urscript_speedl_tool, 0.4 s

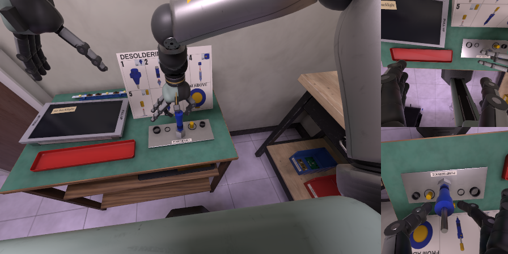R -45 419 370, 0 100 0, -99 0 -16, 45, tips 0 -32 145, 23 97 134, 0 31 146, -23 96 134. L -305 209 338, 0 100 0, 99 0 12, 126, tips 0 76 145, 23 -74 147, 0 -74 147, -23 -74 147. Camera 580, 0 81 59, 100 0 0

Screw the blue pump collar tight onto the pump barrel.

speedl(in_tool([0.000, 0.000, -0.004, 0.00, 0.00, -2.11]), a=5) # right
rq_move(163) # right
set_thumb([0.000, 0.000, 0.000]) # right
set_index([0.000, 0.002, -0.003]) # right
set_middle([0.000, 0.000, 0.000]) # right
set_ring([0.000, 0.008, -0.006]) # right
speedl(in_tool([0.000, 0.000, 0.000, 0.00, 0.00, 0.00]), a=5) # left
rq_move(0) # left
set_thumb([0.000, 0.000, 0.000]) # left
set_index([0.000, 0.000, 0.000]) # left
set_middle([0.000, 0.000, 0.000]) # left
set_ring([0.000, 0.000, 0.000]) # left
